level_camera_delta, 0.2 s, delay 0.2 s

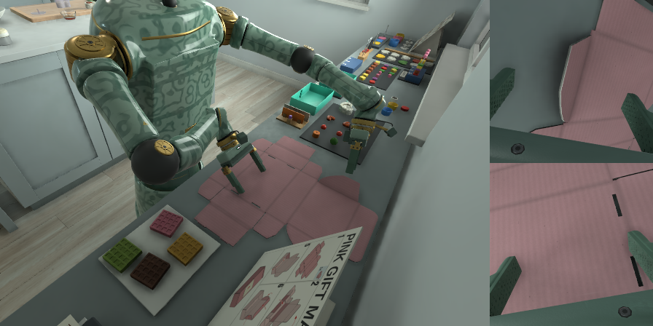R 68 580 566, 58 71 -41, -58 0 -82, 110. L 384 541 600, -11 84 -53, -49 -51 -71, 110. Base. Camera 1389, 5 67 74, 100 -8 0

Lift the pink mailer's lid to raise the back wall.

R481501518500500500500 L505502508496501504500 B500500500
